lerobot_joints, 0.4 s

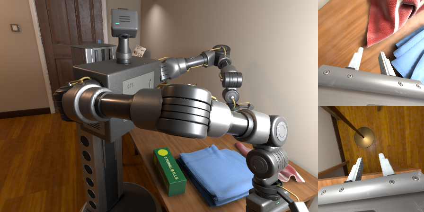R joints 105 7 -120 70 -70 4 6, 680 -172 859, 29 -19 -94, -55 -84 0, 41. L joints 114 49 -124 122 -62 -14 -19, 517 342 850, 34 2 -94, 5 -100 0, 41. Torso joints 623. Base. Camera 557 -598 1353, -44 80 -41, 86 50 6
{"right_j1.pos": 105.1, "right_j2.pos": 7.0, "right_j3.pos": -120.4, "right_j4.pos": 69.5, "right_j5.pos": -70.3, "right_j6.pos": 3.9, "right_j7.pos": 5.6, "right_grip.pos": 37, "left_j1.pos": 114.4, "left_j2.pos": 49.2, "left_j3.pos": -124.5, "left_j4.pos": 121.6, "left_j5.pos": -62.3, "left_j6.pos": -13.7, "left_j7.pos": -18.7, "left_grip.pos": 37, "t1.pos": 623.5, "forward.pos": 0.0, "left.pos": 0.0, "turn_left.pos": 0.0}

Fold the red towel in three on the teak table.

{"right_j1.pos": 105.0, "right_j2.pos": 6.0, "right_j3.pos": -120.4, "right_j4.pos": 68.3, "right_j5.pos": -70.3, "right_j6.pos": 4.3, "right_j7.pos": 5.0, "right_grip.pos": 37, "left_j1.pos": 113.8, "left_j2.pos": 47.5, "left_j3.pos": -123.9, "left_j4.pos": 121.2, "left_j5.pos": -62.1, "left_j6.pos": -13.6, "left_j7.pos": -18.6, "left_grip.pos": 37, "t1.pos": 623.5, "forward.pos": 4.5, "left.pos": 0.1, "turn_left.pos": 1.7}
